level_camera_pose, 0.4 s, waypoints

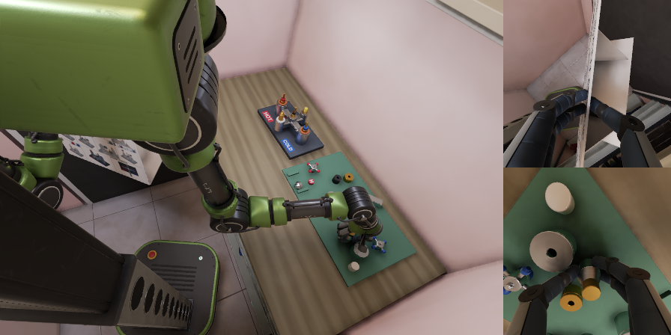R 399 790 264, 0 100 0, -97 0 25, 20, tips 0 -18 145, 12 15 146, -12 22 147. L -517 599 605, -29 96 -2, 37 13 92, 0, tips 0 7 144, 12 -6 146, -12 -7 146. Base. Camera 1671, 7 82 56, 100 -8 0
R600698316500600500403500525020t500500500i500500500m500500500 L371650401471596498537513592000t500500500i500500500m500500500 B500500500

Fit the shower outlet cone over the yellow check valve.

R600692316500600500403500525005t500518493i500488495m500482494 L371649401471596498537513592000t500475485i500524486m500522488
